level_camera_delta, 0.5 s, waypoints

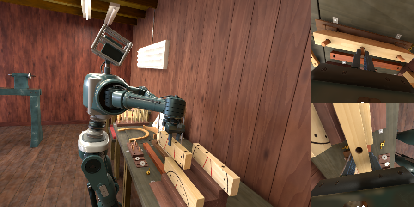R 147 424 964, 0 100 0, -93 0 -36, 38. L 135 496 1270, 0 100 0, 35 0 -94, 11. Base. Camera 653, 2 19 98, 100 -8 0

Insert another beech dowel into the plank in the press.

R501499500500500500462 L499511501500500500515 B500500500
